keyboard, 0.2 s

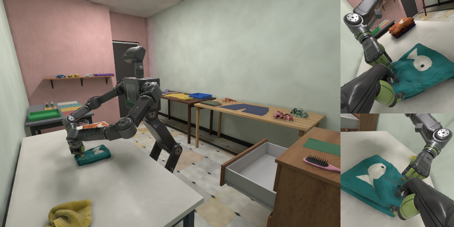R -634 540 1030, 7 100 -2, 58 -6 -81, 14, tips 15 26 125, 15 67 125, 7 44 75, -10 40 66, -21 39 59. L -565 539 938, 4 100 8, 58 4 -81, 16, tips 15 -25 124, 15 -68 126, 6 -43 74, -10 -40 66, -21 -39 59. Base. Camera 1370, -1 27 96, 100 2 0

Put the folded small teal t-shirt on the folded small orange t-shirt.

R> a2 f10 w3 L> f11 x1
